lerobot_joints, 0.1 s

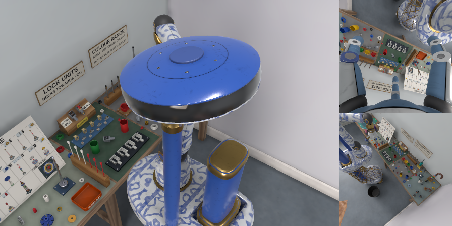R joints 13 -16 -23 107 -6 88 -125, 263 -190 490, 0 0 -100, 0 100 0, 142, tips 0 -82 147, 71 41 147, -71 41 147. Torso joints 584. Base. Camera -422 592 1376, 45 -53 -72, -77 -64 0
{"j1.pos": 12.7, "j2.pos": -15.9, "j3.pos": -23.2, "j4.pos": 106.8, "j5.pos": -6.2, "j6.pos": 87.8, "j7.pos": -124.9, "grip.pos": 100, "thumb_x.pos": 0.0, "thumb_y.pos": -81.8, "thumb_z.pos": 146.7, "index_x.pos": 70.7, "index_y.pos": 40.8, "index_z.pos": 146.7, "middle_x.pos": -70.7, "middle_y.pos": 40.8, "middle_z.pos": 146.7, "t1.pos": 584.0, "forward.pos": 0.0, "left.pos": 0.0, "turn_left.pos": 0.0}

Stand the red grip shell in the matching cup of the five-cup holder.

{"j1.pos": 12.7, "j2.pos": -16.0, "j3.pos": -23.2, "j4.pos": 106.9, "j5.pos": -6.2, "j6.pos": 87.9, "j7.pos": -124.9, "grip.pos": 100, "thumb_x.pos": 0.0, "thumb_y.pos": -81.8, "thumb_z.pos": 146.7, "index_x.pos": 70.7, "index_y.pos": 40.8, "index_z.pos": 146.8, "middle_x.pos": -70.7, "middle_y.pos": 40.8, "middle_z.pos": 146.8, "t1.pos": 584.0, "forward.pos": 33.8, "left.pos": -8.3, "turn_left.pos": 1.5}
